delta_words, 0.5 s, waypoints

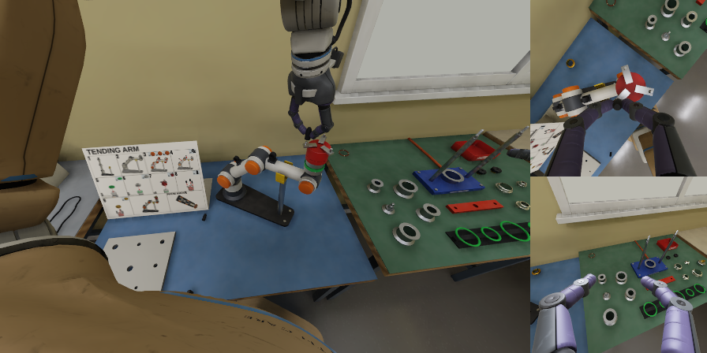R 519 216 248, 21 51 83, 97 0 -25, 66, tips 0 -42 146, 0 41 147. L 102 231 358, 19 96 22, 73 1 -69, 9, tips 0 12 146, 0 -14 146. Base. Head 24 47. Camera 663, 0 73 68, 100 0 0

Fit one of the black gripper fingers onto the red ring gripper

R right 0 open 1t500499500i500500500 L left 1 down 11 tipaway 0 close 9t500492496i500511496 B500500500
